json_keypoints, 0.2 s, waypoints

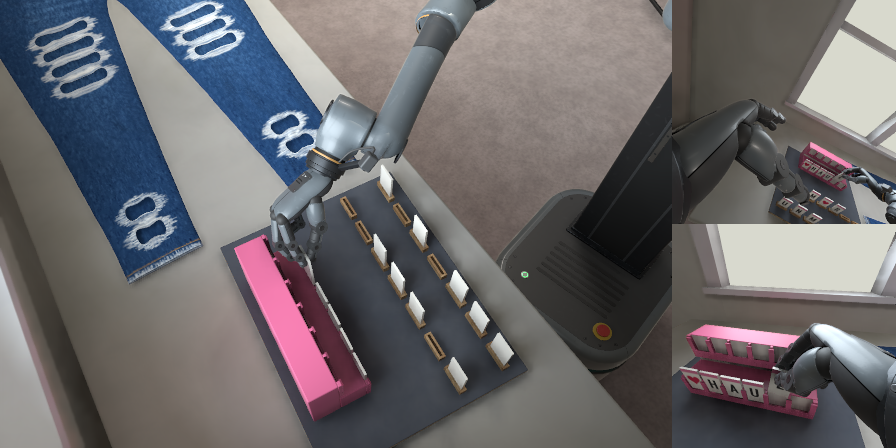R 701 -337 129, 35 49 -80, 89 -43 13, 0, tips 16 39 123, 24 53 125, 6 54 124, -14 42 56. L 528 152 398, 23 -85 -47, -96 -26 0, 96, tips 17 13 122, 29 -106 124, 6 -107 125, -18 -107 121. Camera 950 14 946, -34 -37 -86, -69 72 -4
{"right": {"points": [658.8, -395.2, 225.1, 692.3, -332.5, 127.9, 710.2, -341.1, 130.6], "thumb": [16.1, 38.5, 123.3], "index": [24.0, 53.5, 125.2], "middle": [5.6, 54.5, 124.0], "ring": [-13.5, 42.2, 56.3]}, "left": {"points": [500.0, 253.9, 454.2, 471.9, 136.3, 398.1, 583.8, 166.8, 397.9], "thumb": [16.8, 12.6, 122.0], "index": [29.1, -105.9, 123.5], "middle": [5.6, -106.9, 124.6], "ring": [-18.0, -107.0, 121.0]}}

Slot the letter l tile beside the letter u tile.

{"right": {"points": [660.6, -388.8, 224.4, 693.3, -330.4, 124.3, 711.2, -338.8, 127.2], "thumb": [18.2, 53.3, 118.0], "index": [23.0, 43.5, 121.2], "middle": [5.6, 48.6, 121.1], "ring": [-13.5, 43.2, 56.3]}, "left": {"points": [499.9, 254.0, 454.2, 471.7, 136.3, 398.3, 583.6, 166.9, 398.0]}}
